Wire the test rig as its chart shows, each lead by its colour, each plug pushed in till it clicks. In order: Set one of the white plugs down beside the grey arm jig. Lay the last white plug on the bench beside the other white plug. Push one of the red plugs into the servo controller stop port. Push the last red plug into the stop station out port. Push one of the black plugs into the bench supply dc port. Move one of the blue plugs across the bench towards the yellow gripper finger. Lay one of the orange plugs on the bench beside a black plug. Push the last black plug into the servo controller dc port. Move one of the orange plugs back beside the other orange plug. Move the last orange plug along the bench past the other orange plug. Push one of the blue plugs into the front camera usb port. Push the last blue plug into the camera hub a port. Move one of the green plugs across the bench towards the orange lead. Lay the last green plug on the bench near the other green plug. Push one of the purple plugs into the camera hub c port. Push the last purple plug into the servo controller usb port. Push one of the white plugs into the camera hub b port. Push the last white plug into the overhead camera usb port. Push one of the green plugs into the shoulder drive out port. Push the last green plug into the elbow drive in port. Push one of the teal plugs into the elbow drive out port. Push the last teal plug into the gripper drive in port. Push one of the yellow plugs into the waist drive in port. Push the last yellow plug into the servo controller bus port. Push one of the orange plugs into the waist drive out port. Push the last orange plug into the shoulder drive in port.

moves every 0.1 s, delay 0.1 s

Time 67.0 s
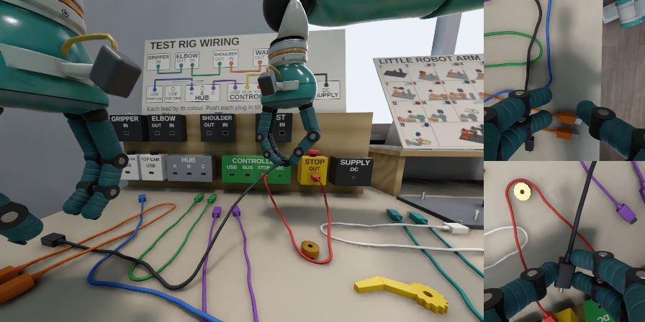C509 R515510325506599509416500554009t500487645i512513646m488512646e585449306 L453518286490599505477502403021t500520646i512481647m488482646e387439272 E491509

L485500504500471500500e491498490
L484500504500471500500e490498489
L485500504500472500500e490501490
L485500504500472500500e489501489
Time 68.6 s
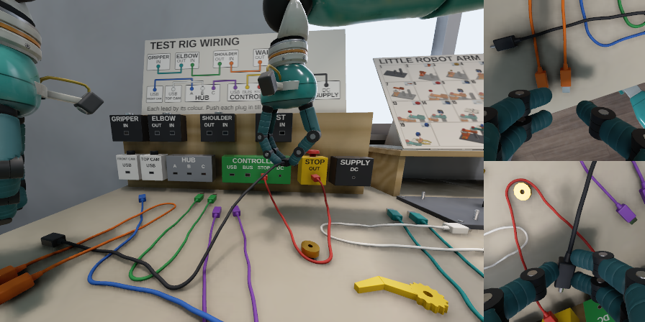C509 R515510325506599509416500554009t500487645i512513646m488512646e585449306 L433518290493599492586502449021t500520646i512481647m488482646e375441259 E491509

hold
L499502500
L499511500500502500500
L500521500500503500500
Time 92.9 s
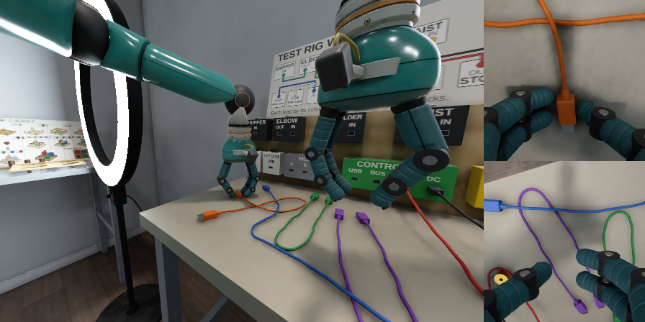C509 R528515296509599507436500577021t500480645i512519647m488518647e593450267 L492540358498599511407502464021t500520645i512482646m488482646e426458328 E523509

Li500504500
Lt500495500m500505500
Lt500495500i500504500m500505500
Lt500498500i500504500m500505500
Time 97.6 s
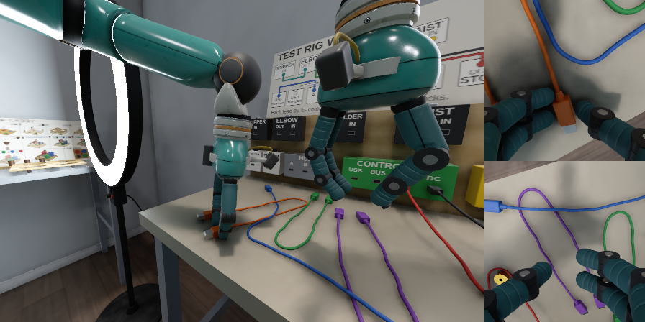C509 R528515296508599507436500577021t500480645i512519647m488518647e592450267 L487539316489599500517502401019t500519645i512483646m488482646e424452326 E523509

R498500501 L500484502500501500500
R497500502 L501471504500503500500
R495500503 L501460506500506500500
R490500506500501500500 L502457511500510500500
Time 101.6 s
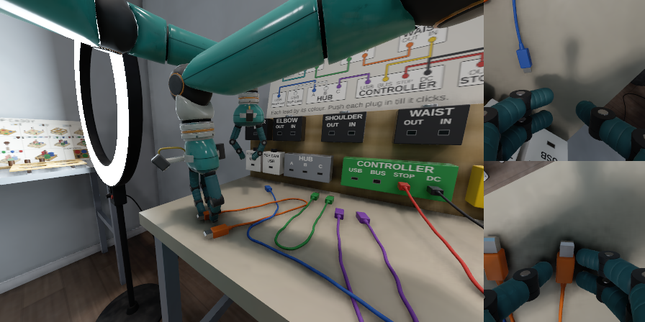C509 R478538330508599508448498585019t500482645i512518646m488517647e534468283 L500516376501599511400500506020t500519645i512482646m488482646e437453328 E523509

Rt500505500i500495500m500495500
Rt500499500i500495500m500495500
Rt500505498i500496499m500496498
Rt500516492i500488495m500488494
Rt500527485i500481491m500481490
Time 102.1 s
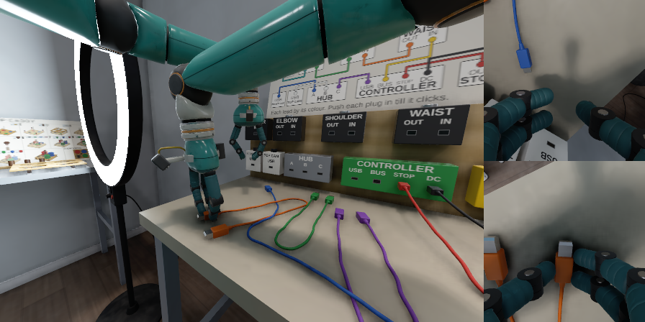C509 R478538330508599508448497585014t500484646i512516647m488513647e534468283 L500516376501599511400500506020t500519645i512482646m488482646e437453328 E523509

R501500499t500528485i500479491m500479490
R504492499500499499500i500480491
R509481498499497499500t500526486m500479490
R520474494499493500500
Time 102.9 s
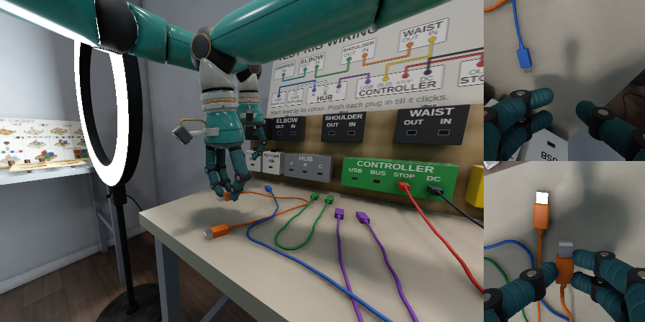C509 R491525326508599508435499576010t500487644i512515646m488512646e550459283 L500516376501599511400500506020t500519645i512482646m488482646e437453328 E523509

R537476487499484500500e541485491 L501501499
R538477488499484499500 L508500497500499500500
R538480488499484499500 L517501493
R540483487499484500500 L526502489500498499500
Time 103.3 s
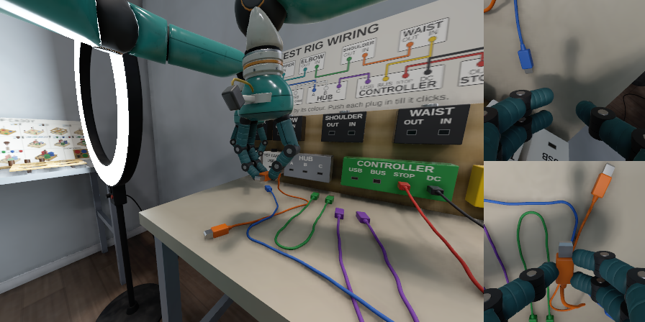C509 R507514320506599510419500558010t500487644i512515646m488512646e569452279 L501516375501599511400500505020t500519645i512482646m488482646e438453328 E523509

R540486487499485500500 L531503487500497499500
R534491489499488500500 L528502489500497499500
R524495492499491500500e523496486 L520501492500498499500
R512498496 L510501496
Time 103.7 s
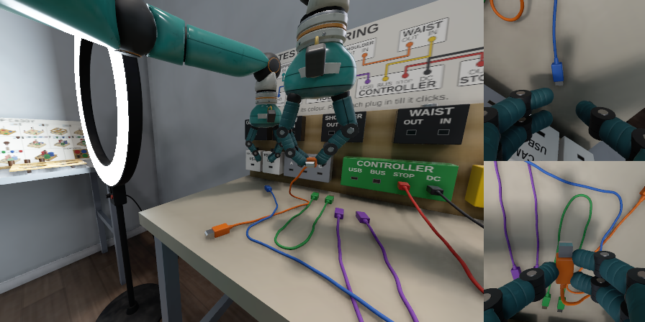C509 R524508314504599510408499539010t500487644i512515646m488512646e586450271 L513517370501599511400501501020t500519645i512482646m488482646e446454328 E523509

R503499500500499499500
hold
R500500500
L500502500
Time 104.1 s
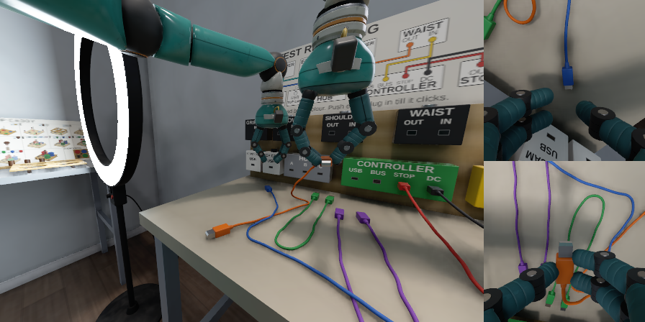C509 R527508313504599510406500535010t500487644i512515646m488512646e589449269 L516518369502599511400502501020t500519645i512482646m488482646e448455328 E523509

L499511500500499500500
L498522501
L499530501
L500532500e502513502
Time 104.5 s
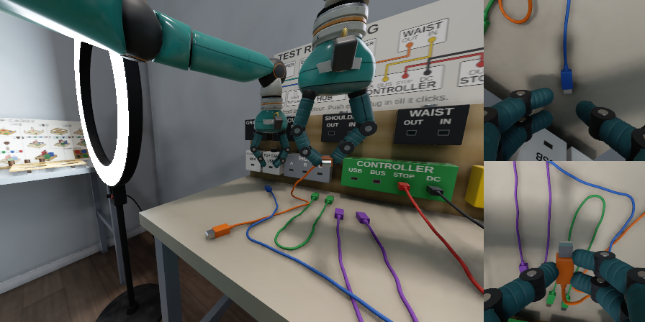C509 R527507313504599510406500535010t500487644i512515646m488512646e589449269 L515523369502599511400502500020t500519645i512482646m488482646e448457328 E523509

L500532500e501513501
L500529500e501514501
L500522500e502511501
L500514500
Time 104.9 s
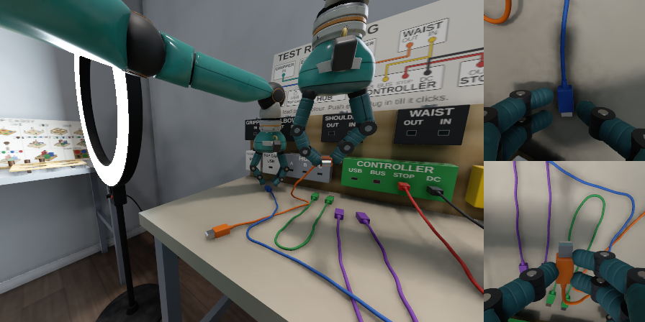C509 R527507313504599510406500535010t500487644i512515646m488512646e589449269 L515536369502599511400502500020t500519645i512482646m488482646e449464329 E523509

L500506501
hold
Lt500501500i500499500
Li500499501
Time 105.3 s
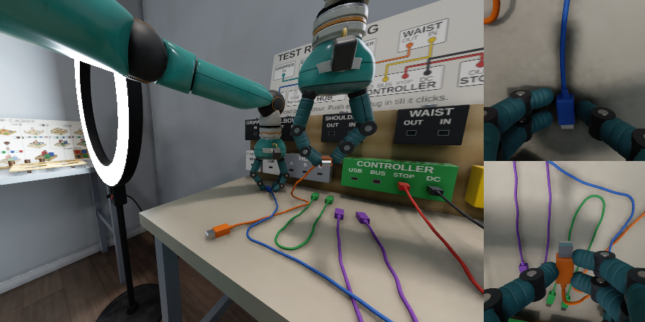C509 R527507313504599510406500535010t500487644i512515646m488512646e589449269 L515540370502599511400502500020t500519645i512482646m488482646e449465329 E523509

Lt500497500i500502501m500504500
Li500503501
L499502500t500496500i500504500m500504500
Lt500496500i500504500m500505500
Lt500496500i500505500
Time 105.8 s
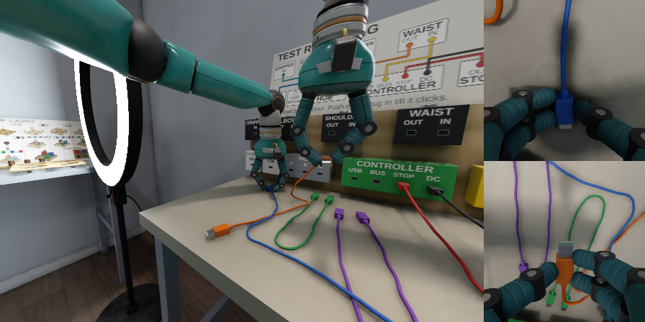C509 R527508313504599510406500535010t500487644i512515646m488512646e589449269 L515539370502599511400502500015t500516645i512484646m488486646e449465329 E523509

Lt500501500i500501500m500501500
Lt500490496i500508497m500508497
Lt500479490i500516493m500516493
L498500500t500472484i500522490m500521489
L496490499500499501500t500474485
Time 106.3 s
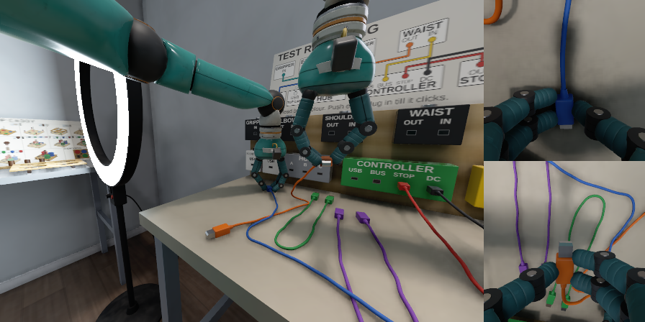C509 R527508313504599510406500535010t500487644i512515646m488512646e589449269 L515540370502599511400502500011t500514645i512485646m488487646e449465329 E523509

L492478497t500474485i500522490m500522489
L484467493500498500500t500479490i500518493m500518492
Rt500525487m500478489 L476461489500496501500t500482492i500516494m500516493
L472459486500496501500t500481491i500517493m500517493e469474496
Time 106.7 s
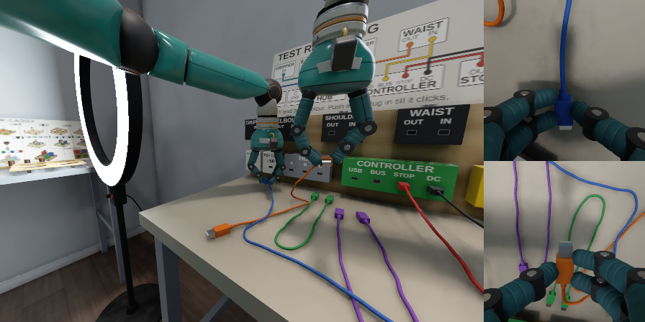C509 R527507313504599510406500535010t500487644i512515646m488512646e589449269 L511531368501599511400502498009t500513644i512486646m488488646e444460329 E523509

L471462485499495501500t500478489i500519492m500519492e468474494
L469465482499494501500t500475486i500521490m500521490e467476491
L467469478499493501500t500474485i500522490m500522489
L466472475499491501500
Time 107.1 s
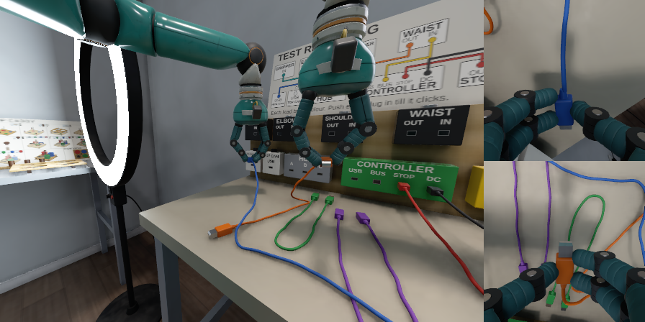C509 R527508313504599510406500535010t500487644i512514646m488512646e589449269 L498514361499599512400501490010t500514645i512486646m488488646e429449326 E523509

R499500500 L465475473499490500500t500474486
R497506501500504500500 L464478471499490500500
R494512501500508500500 L464480470499490501500
R490518502500512500500 L463486469499491501500e464491480
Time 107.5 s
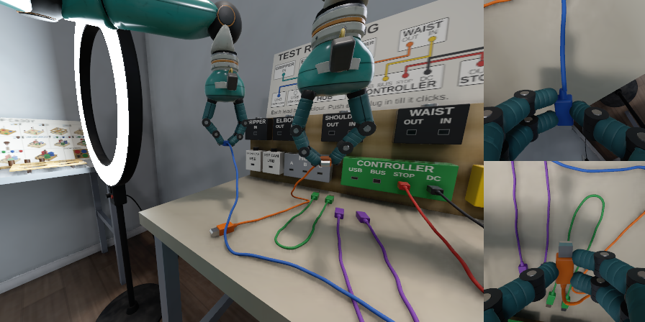C509 R527508313504599510407500536010t500487644i512514646m488512646e588450270 L485504351498599511402501478009t500513644i512486646m488488646e412443321 E523509

R487523502500515500500 L462493469499492500500
R486525502500517500500 L461501469499493500500
R486526502500517500500 L461508468499495501500
R486526503501517500500 L462512468499496501500
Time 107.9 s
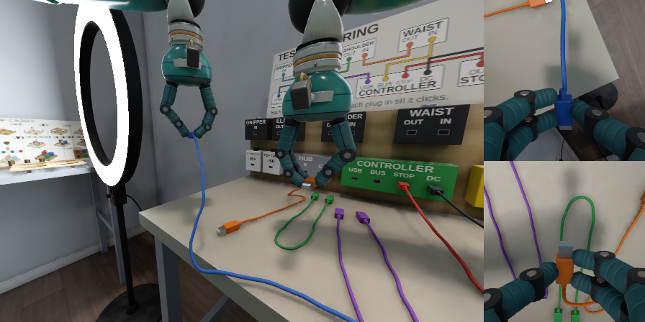C509 R522516314506599509415500553010t500487644i512514646m488512646e583454274 L468499338497599511406501465009t500513644i512486646m488488646e395442311 E523509

R487524502501516500500 L464512470500496500500
R489519501500513500500 L470510476500497500500
R492514501500509500500e491505504 L478508482499498500500t500480490i500518493m500518492
R497507501501505500500e497500501 L489504491t500483492i500516494m500516493
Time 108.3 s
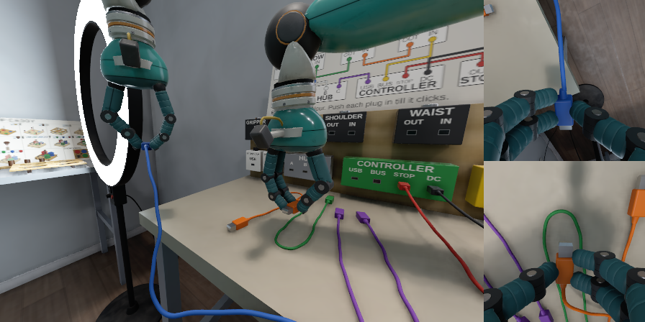C509 R516528315508599507433501574010t500487644i512514646m488512646e577460278 L450504323496599511409501459009t500513644i512486646m488488646e380445298 E523509

R500502501
R500500500500500501500
L500500500
hold
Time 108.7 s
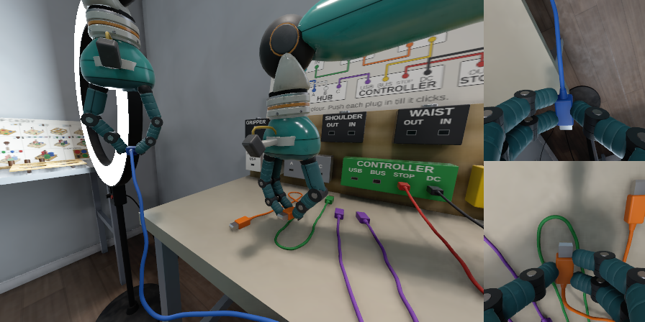C509 R515530315508599507436500577010t500487644i512514646m488512646e576460278 L448505321496599510409500458010t500514645i512486646m488488646e378446295 E523509

L500500500
hold
hold
hold
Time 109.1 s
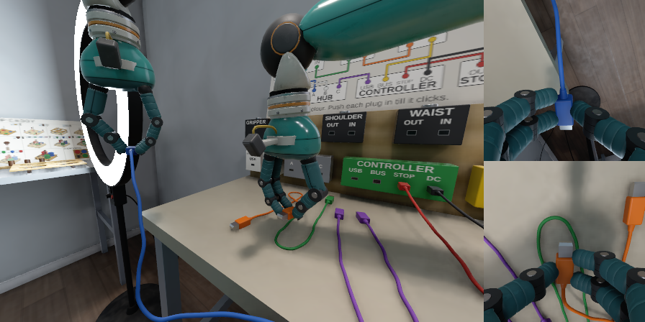C509 R515530315508599507436500577010t500487644i512514646m488512646e576460278 L447505321496599510409500458010t500514645i512486646m488488646e378446295 E523509

hold
hold
hold
hold
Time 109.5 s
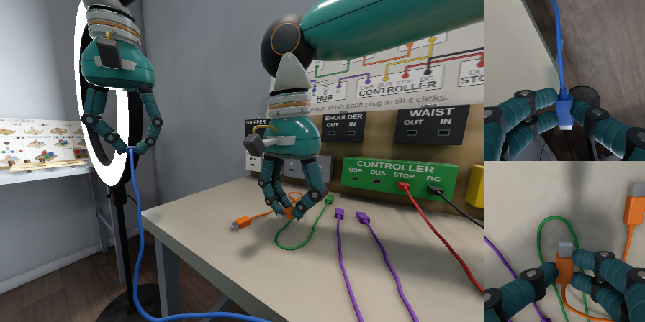C509 R515530315508599507436500577010t500487644i512514646m488512646e576460278 L447505321496599510409500458010t500514645i512486646m488488646e378446295 E523509

hold
R489502495500503500500
R477504490500506500500
R468506486501508500500
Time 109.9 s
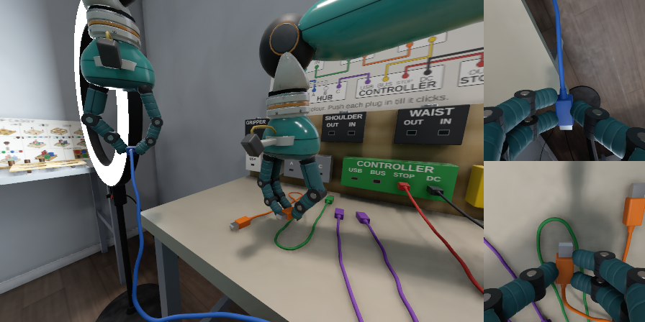C509 R513530315508599507438500578010t500487644i512514646m488512646e574460278 L447505321496599510409500458010t500514645i512486646m488488646e378446295 E523509

R463507483501510500500
R462508482501510501500
R466510484501509501500e471504506
R479513490e480505504
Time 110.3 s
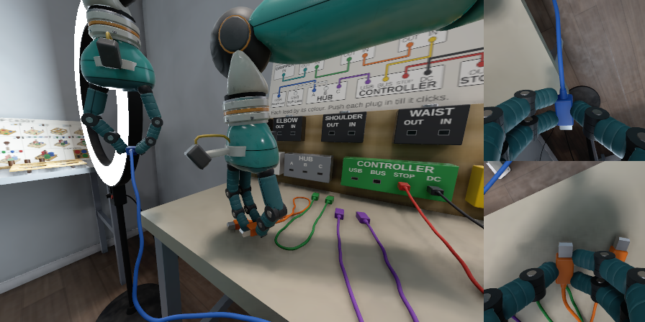C509 R498533308509599507449498586010t500487644i512514646m488512646e563462282 L447505321496599510409500458010t500514645i512486646m488488646e378446295 E523509

R491514496500502500500e491508502
R499509499e497506501
R500503500e500502500
Re500501500
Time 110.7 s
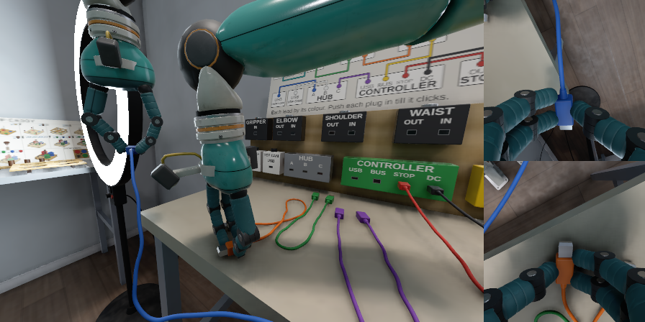C509 R492538305509599507454498589010t500487644i512514646m488512646e557464283 L448505321496599510409500458010t500514645i512486646m488488646e378446295 E523509

hold
Rt500519491i500484493m500483492
Rt500507498i500495499m500494498
Rt500499500i500501500m500501500
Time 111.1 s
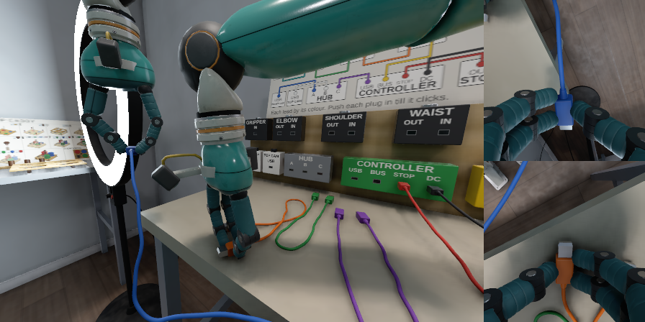C509 R492538305509599507453498588010t500486644i512514646m488512646e557465283 L447505321496599510409500458010t500514645i512486646m488488646e378446295 E523509

Rt500498500i500502500m500502500
Rt500498499i500503500m500503500
hold
Rm500501500
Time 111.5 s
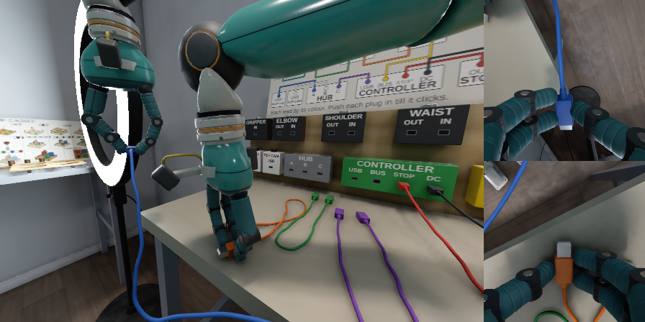C509 R492538305509599507453498588015t500483645i512516645m488515646e557465283 L447505321496599510409500458010t500514645i512486646m488488646e378446295 E523509

Ri500502501
R501499500i500503501
R502489498500501500500
R504477497500503500500
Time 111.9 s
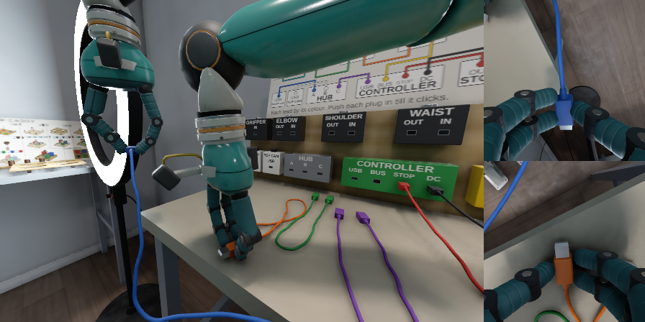C509 R492538305509599507454498589017t500483644i512517646m488516646e557465283 L447505321496599510409500458010t500514645i512486646m488488646e378446295 E523509

R507465495500506500500i500499500
R511457491500509500500e513472494
R518462485500515500500e519474492
R525472480500521500500i500499500e524478490
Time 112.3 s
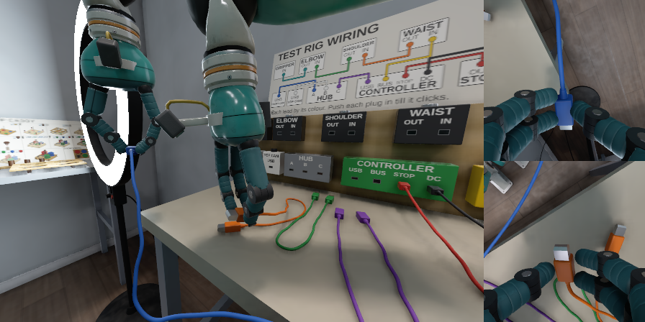C509 R496522302509599506464498593017t500483644i512517646m488516646e562456281 L448505321496599510409500458010t500514645i512486646m488488646e378446295 E523509

R531486475499525500500
R534496473499527500500t500499501m500502500
R535500472500528500500i500501500
R534500472500528500500t500498501
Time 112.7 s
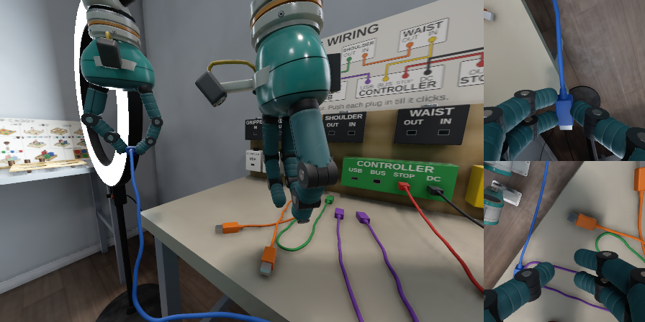C509 R510516290510599502502498600018t500482645i512517646m488517646e575450276 L447505321496599510409500458010t500514645i512486646m488488646e378446295 E523509

R534500472499528500500
R535500472499528499500m500501500
R535500472499528499500e533494476
R532500473499526500500e531494474
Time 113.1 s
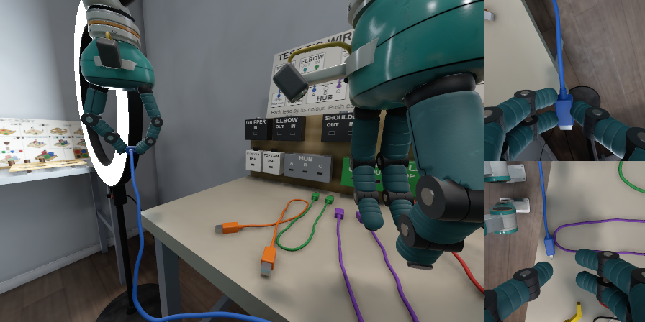C509 R525517278511599497543498590020t500481645i512518646m488518646e590448268 L447505321496599510409500458010t500514645i512486646m488488646e378446295 E523509

R526500479500521500500e524495477
R518500485500515500500
R509500493499508500500
R503500498
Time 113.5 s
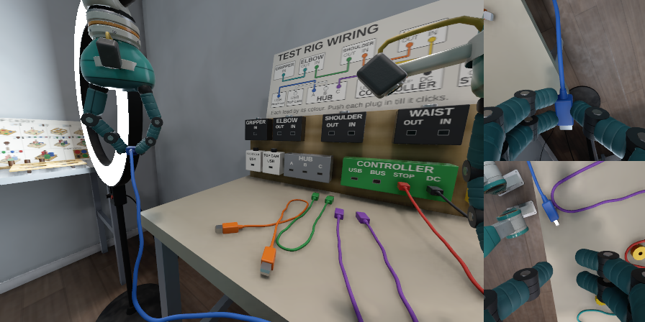C509 R535517269509599495567498574020t500481645i512518646m488518646e601446258 L447505321496599510409500458010t500514645i512486646m488488646e378446295 E523509

hold
hold
R497501501500496500500
R493503502500492500500
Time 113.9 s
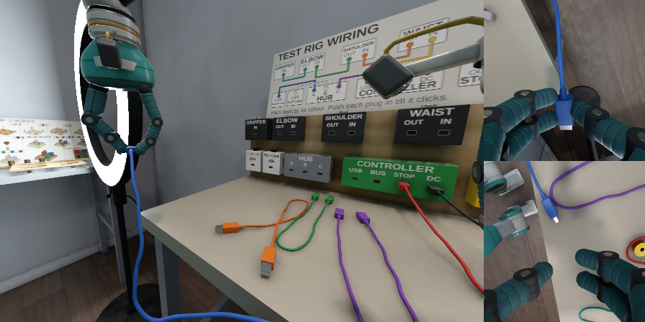C509 R536517269509599494567499574020t500481645i512518646m488518646e602446257 L447505321496599510409500458010t500514645i512486646m488488646e378446295 E523509

R490504504500488500500
R487505504500485500500 Li500517493
R486506504500483500500
R486506505500483500500
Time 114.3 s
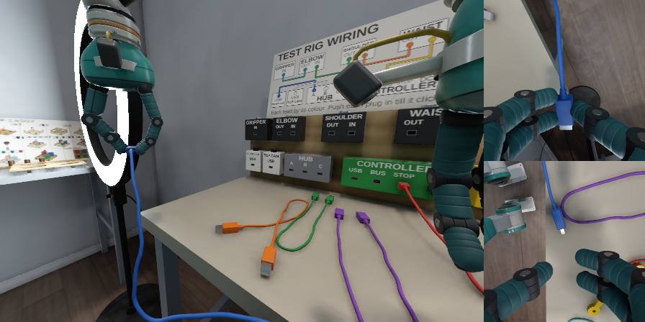C509 R531519270510599496551499586020t500481645i512518646m488518646e598447261 L447505321496599510409500458010t500514645i512486646m488488646e378446295 E523509

R487506505500484500500
R487505504501484500500
R490504503501487500500
R493503502500492500500
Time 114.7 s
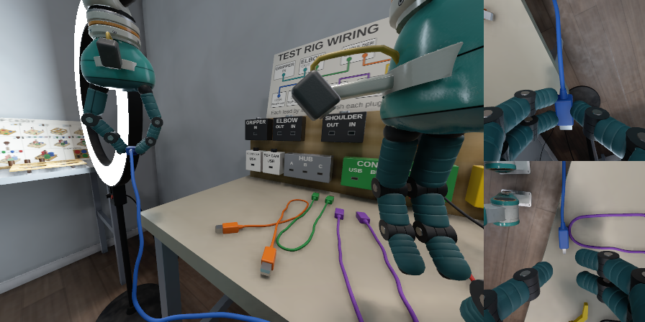C509 R525521273511599499528498596020t500481645i512518646m488518646e592450267 L447505321496599510409500458010t500514645i512486646m488488646e378446295 E523509

R497502501500496500500
hold
R500500500
hold
R501501499500500501500t500495500i500505500m500505500
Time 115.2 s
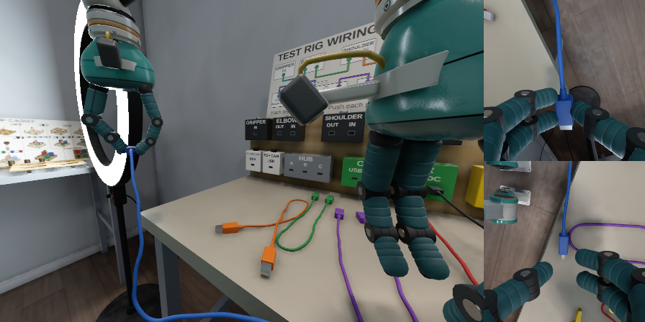C509 R524522273511599500523498597020t500481645i512518646m488518646e590450268 L447505321496599510409500458010t500514645i512486646m488488646e378446295 E523509

R508507496500501503500
R516513491500503505500m500504500
R524520487500505506500
R526524486501505507500e536516471
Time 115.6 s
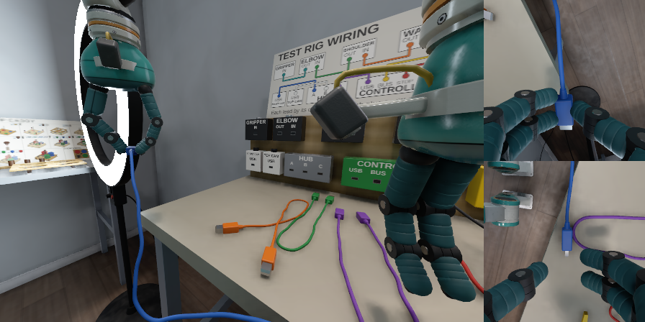C509 R527525271507600499525499597029t500476645i512522646m488523647e596453265 L447505321496599510409500458010t500514645i512486646m488488646e378446295 E523509

R518525489500503505500e526517479
R507523495500501502500e511515493
R498518502
R492512505500500500500
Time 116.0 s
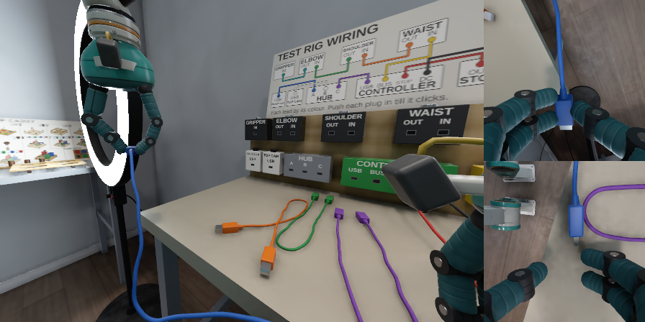C509 R535536267500600500530500595030t500476645i512523646m488523647e607460257 L447505321496599510409500458010t500514645i512486646m488488646e378446295 E523509

R488506508
R486502510
R484500511
R484500512
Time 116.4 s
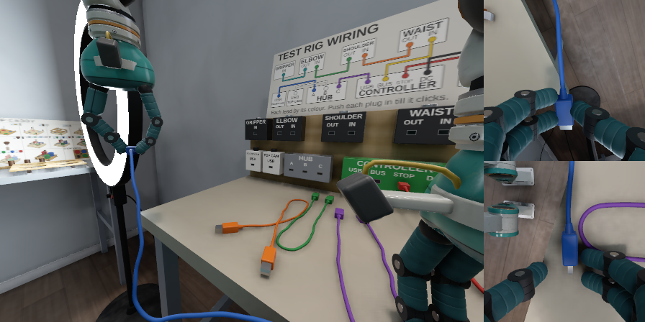C509 R529539271500600500530500595030t500476645i512523646m488523646e602463262 L448505321496599510409500458010t500514645i512486646m488488646e378446295 E523509

R485498511
R488495508i500501501
R494488501
R500482495
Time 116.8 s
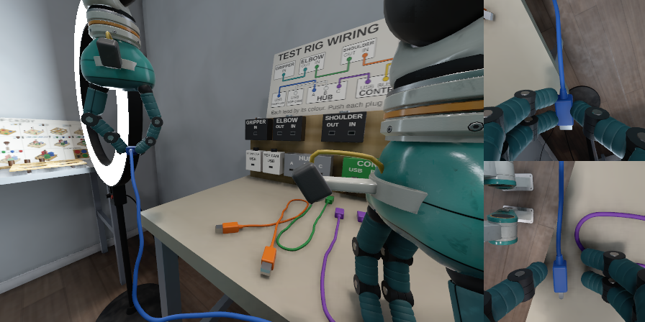C509 R523537275500600500530500595030t500476645i512523647m488523646e596464267 L447505321496599510409500458010t500514645i512486646m488488646e378446295 E523509

R501482489
R499487486i500499500
R499493490
hold
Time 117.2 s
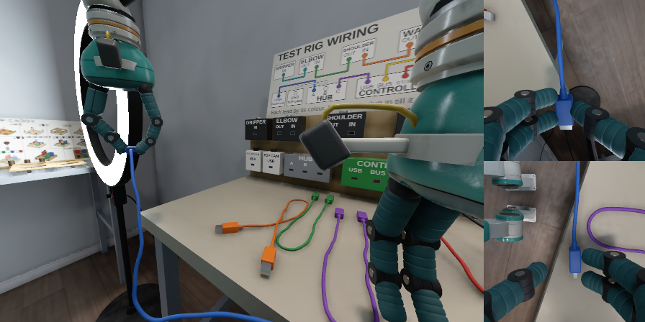C509 R523530271500600500530500595030t500476645i512524647m488523646e596459266 L448505321496599510409500458010t500514645i512486646m488488646e378446295 E523509

hold
hold
R506508503
R512515506e511507493 Lt500483493
R511518506e510508494
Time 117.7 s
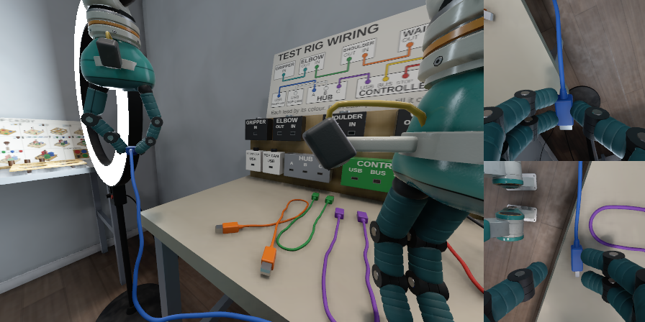C509 R524531270500600500530500595030t500476645i512523647m488523646e598460265 L447505321496599510409500458010t500514645i512486646m488488646e378446295 E523509

R506518505
R496512507
R488505510
R484501512
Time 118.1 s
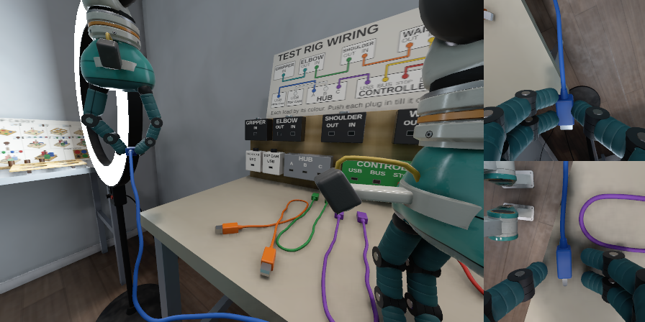C509 R527539273500600500530500595030t500476645i512523647m488523646e599464265 L447505321496599510409500458010t500515645i512486646m488488646e378446295 E523509

R483500512
R488495510i500501500
R494489505
R502486495
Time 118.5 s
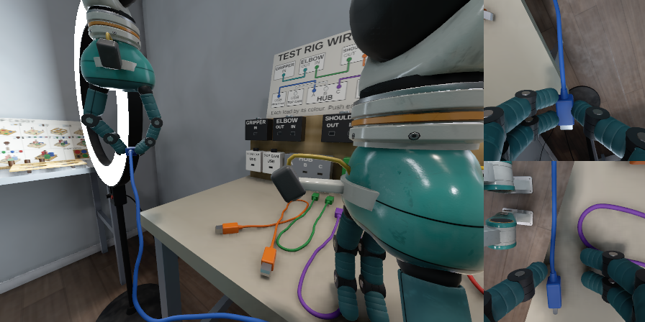C509 R520538278500600500530500595030t500476645i512522647m488523646e593464270 L447505321496599510409500458010t500515645i512487646m488488646e378446295 E523509

R507486485
R509489480
R507493480
R504496488
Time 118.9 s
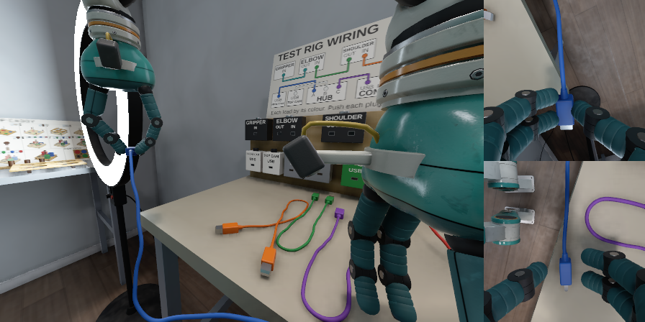C509 R522532273500600500530500595030t500476645i512523647m488523646e595461267 L447505321496599510409500458010t500515645i512487646m488488646e378446295 E523509

hold
hold
hold
R500501499503499498500t500505500i500495500m500495500
